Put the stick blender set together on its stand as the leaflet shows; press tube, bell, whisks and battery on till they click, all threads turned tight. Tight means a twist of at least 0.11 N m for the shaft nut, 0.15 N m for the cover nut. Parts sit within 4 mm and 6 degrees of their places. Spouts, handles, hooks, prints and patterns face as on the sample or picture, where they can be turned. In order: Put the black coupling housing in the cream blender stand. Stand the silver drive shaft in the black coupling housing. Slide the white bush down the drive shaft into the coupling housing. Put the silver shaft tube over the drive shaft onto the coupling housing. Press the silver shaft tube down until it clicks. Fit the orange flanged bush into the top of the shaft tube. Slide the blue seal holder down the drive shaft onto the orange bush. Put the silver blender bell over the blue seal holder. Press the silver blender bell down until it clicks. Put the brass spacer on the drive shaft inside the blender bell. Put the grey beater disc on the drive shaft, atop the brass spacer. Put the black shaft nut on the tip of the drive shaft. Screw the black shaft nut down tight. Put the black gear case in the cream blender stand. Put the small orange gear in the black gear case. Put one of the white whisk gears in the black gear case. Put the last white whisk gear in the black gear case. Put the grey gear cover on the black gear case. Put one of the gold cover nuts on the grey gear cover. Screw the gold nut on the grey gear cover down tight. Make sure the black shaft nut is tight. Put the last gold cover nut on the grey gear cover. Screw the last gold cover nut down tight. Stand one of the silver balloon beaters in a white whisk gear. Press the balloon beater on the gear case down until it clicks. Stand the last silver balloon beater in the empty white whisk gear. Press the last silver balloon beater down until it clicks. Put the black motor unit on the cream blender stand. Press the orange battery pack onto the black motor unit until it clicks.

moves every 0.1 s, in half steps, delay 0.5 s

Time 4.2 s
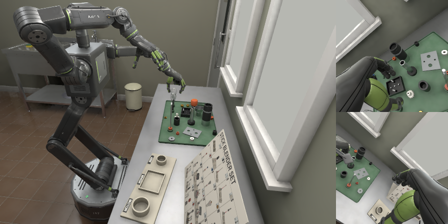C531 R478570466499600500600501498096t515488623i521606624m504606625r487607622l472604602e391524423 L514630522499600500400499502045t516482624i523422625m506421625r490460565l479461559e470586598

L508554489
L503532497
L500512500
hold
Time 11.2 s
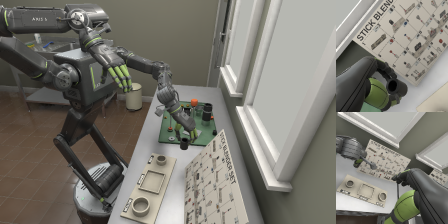C531 R449570408499600500587501452096t515488623i521606624m504606625r487607622l472604602e351524411 L516641417499600501413499548032t515476624i523430626m506429625r490457556l478458551e493590507

B504497485
hold
hold
hold
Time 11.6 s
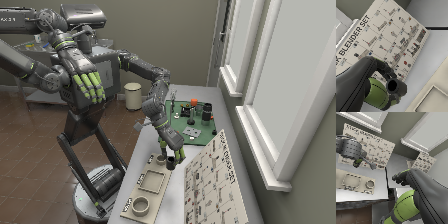C531 R435570393499600500579501438096t515488623i521606624m504606625r487607622l472604602e338524411 L502641391499600501421499562032t515476624i523430626m506429625r490457556l478458551e493590484

hold
hold
hold
hold
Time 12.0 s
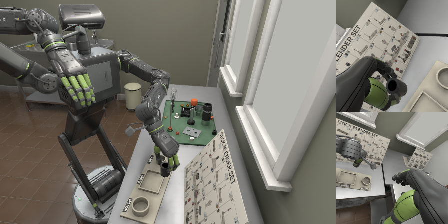C531 R432570392499600500577501436096t515488623i521606624m504606625r487607622l472604602e336524412 L499641388499600501423499564032t515476624i523430626m506429625r490457556l478458551e493590480

hold
hold
hold
L497506520
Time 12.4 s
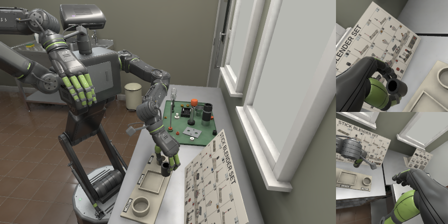C531 R432570391499600500577501436096t515488623i521606624m504606625r487607622l472604602e336524412 L499641387499600501423499564032t515476624i523430626m506429625r490457556l478458551e492590480

L494516540
L495526562
L495528579
L496528589
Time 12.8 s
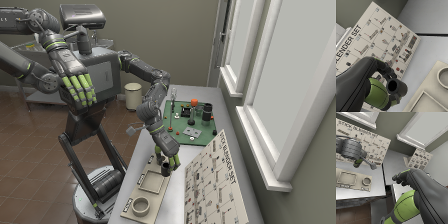C531 R432570392499600500577501436096t515488623i521606624m504606625r487607622l472604602e336524412 L499641388499600501423499564032t515476624i523430626m506429625r490457556l478458551e492590480

L495526591500502500500
L493522592e538510569
L495518591e533504566
L496520583
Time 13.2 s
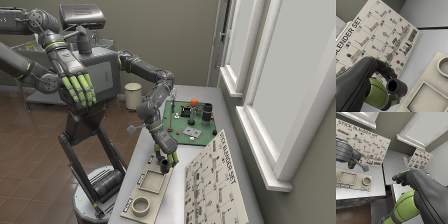C531 R432570391499600500577501436096t515488623i521606624m504606625r487607622l472604602e336524412 L498646400500600500423499564032t515476624i523430626m506429625r490457556l478458551e501594490

L496522569
L496524547
L497522525
L499514510
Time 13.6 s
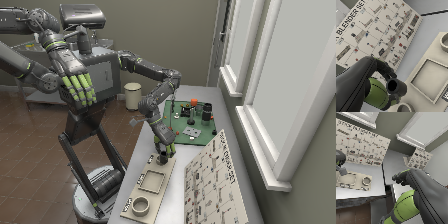C531 R432570392499600500577501436096t515488623i521606624m504606625r487607622l472604602e336524411 L497651419500600500423500564032t515476624i523430626m506429625r490457556l478458551e510597506

hold
hold
L500496503
L499496501
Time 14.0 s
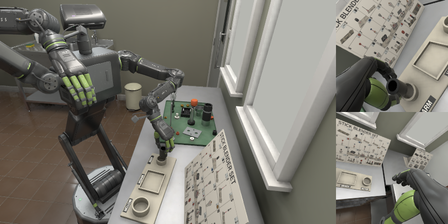C531 R432570392499600500577501436096t515488623i521606624m504606625r487607622l472604602e336524411 L496657430500600500423500564032t515476624i523430626m506429625r490457556l478458551e512600515

L492498497
L486498492
L490498493499500499500
L496498499
hold
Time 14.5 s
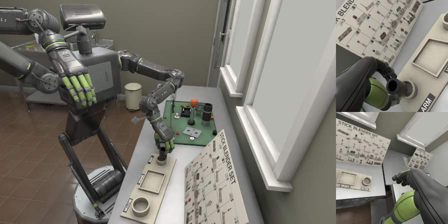C531 R432570391499600500577501436096t515488623i521606624m504606625r487607622l472604602e336524411 L496657430500600500423499564032t515476624i523430626m506429625r490457556l478458551e512600515

hold
L500504503499502501500
L500508503
L500512503499500501500
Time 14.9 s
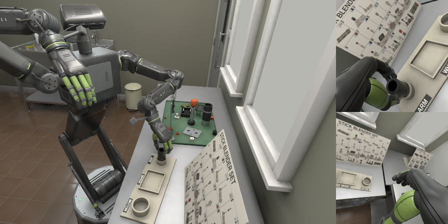C531 R432570391499600500577501436096t515488623i521606624m504606625r487607622l472604602e336524411 L494657428500600500423500564032t515476624i523430626m506429625r490457556l478458551e511601513

L500514503
L500522503
L500528503i499508498m500507499e496510496
L499526504
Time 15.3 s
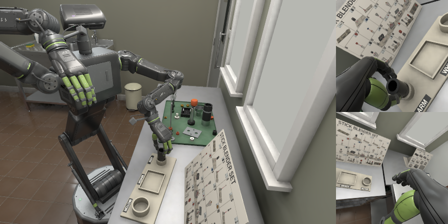C531 R432570392499600500577501436096t515488623i521606624m504606625r487607622l472604602e336524411 L494658428500600500424500565032t515476624i523430626m506429625r490457556l478458551e511602513

L500516503
L500508503
hold
hold
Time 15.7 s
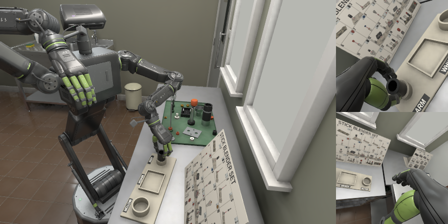C531 R432570392499600500577501436096t515488623i521606624m504606625r487607622l472604602e336524411 L494663428499600499424500565032t515476624i523430626m506429625r490457556l478458551e511604513

hold
Lt501493499i500504499m500503499
L500498503t500499500i500500501m500501500
Lt500502500i500498500m500498500
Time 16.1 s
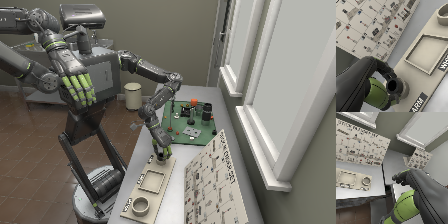C531 R432570392499600500577501436096t515488623i521606624m504606625r487607622l472604602e336524411 L494666428499600499424500565032t514477624i523430625m506430626r490457556l478458551e511605513

L500496503t500504500i500496500m500496500
L500482503t500506500i500493500m500493500r500501502l500501501
L499464501i500494500r500504504l500500503
L499460501t501503500i500497500m500497500r500501505l500501504
L500468503r500501503l501503504
L500480503r500499504l501502505
L500492503
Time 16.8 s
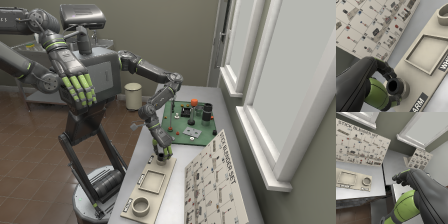C531 R432570391499600500577501436096t515488623i521606624m504606625r487607622l472604602e336524411 L494665428499600499424500565040t514481624i524426626m506425626r490457556l478458551e511604513

Lr500499503
Lr500500502l500500502
Lm500501499
Lt500503501i499496501m500505498r500501501
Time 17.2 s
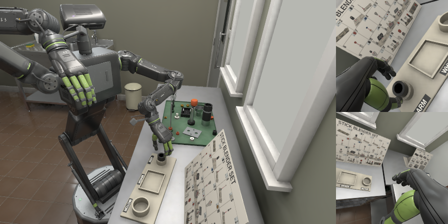C531 R432570392499600500577501436096t515488623i521606624m504606625r487607622l472604602e336524411 L494658428499600499424500565046t515484624i524423626m506422626r490459561l478461556e512602513

Lt500511501i497487501m499520487r500501501
Lt500521500i495478499m499528471
Lt500524498i494477497m500527458
Li494485497m501514464
Lt500509498
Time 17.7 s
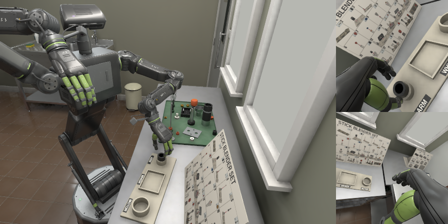C531 R432570392499600500577501436096t515488623i521606624m504606625r487607622l472604602e336524411 L494658428499600499424500565047t515485625i523422626m506424625r490459565l478461560e512602513

Lm501501492
Lm500500497
L499494504t500495501i500505501
L496480513500508500500t500489501i500511501
